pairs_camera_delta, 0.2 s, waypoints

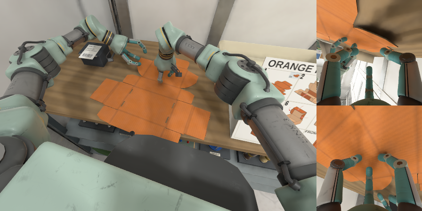R 27 -153 704, -3 35 94, -99 11 -7, 38, tips 0 -29 148, 28 16 149, -17 10 147. L -92 -242 708, 79 35 51, -45 -23 86, 59, tips 0 38 146, 32 -18 146, -32 -19 146. Base. Head 19 55. Camera 1362, 0 -56 -83

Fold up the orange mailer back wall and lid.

R: position x=-23 y=+20 z=-50 rotation rx=+3.2 ry=-7.2 rz=-0.6 grip=-10 thumb thumb_x=+0 thumb_y=+8 thumb_z=-2 index index_x=-8 index_y=-5 index_z=-2 middle middle_x=-1 middle_y=+0 middle_z=+0 | L: position x=-17 y=+3 z=+6 rotation rx=+0.1 ry=-0.3 rz=-0.4 grip=-1 thumb thumb_x=+0 thumb_y=-1 thumb_z=+0 index index_x=+1 index_y=-1 index_z=+0 middle middle_x=-1 middle_y=+0 middle_z=+0 | base forward=+0 left=+0 turn_left=+0.0
